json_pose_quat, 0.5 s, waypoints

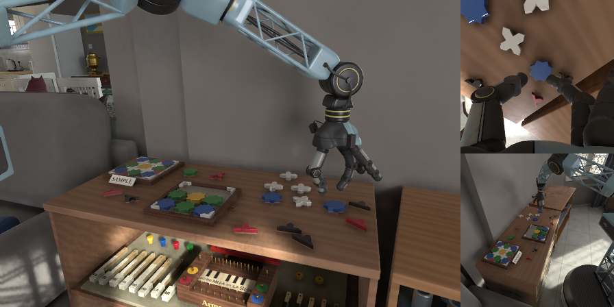R 504 -718 73, 0 1 -100, 37 -93 0, 34, tips 0 -30 176, 30 124 158, 0 28 178, -30 125 157. Base. Camera -278 -477 422, 95 4 -31, 3 -100 -4
{"arm": {"position": [0.504, -0.718, 0.073], "rotation": [0.003, -0.982, -0.190, 0.000], "gripper": 0.034, "thumb": [0.000, -0.030, 0.176], "index": [0.030, 0.124, 0.158], "middle": [0.000, 0.028, 0.178], "ring": [-0.030, 0.125, 0.157]}, "base": [0.000, 0.000, 0.000]}

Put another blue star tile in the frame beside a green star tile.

{"arm": {"position": [0.504, -0.730, 0.070], "rotation": [-0.002, -0.981, -0.195, -0.003], "index": [0.030, 0.125, 0.157]}}
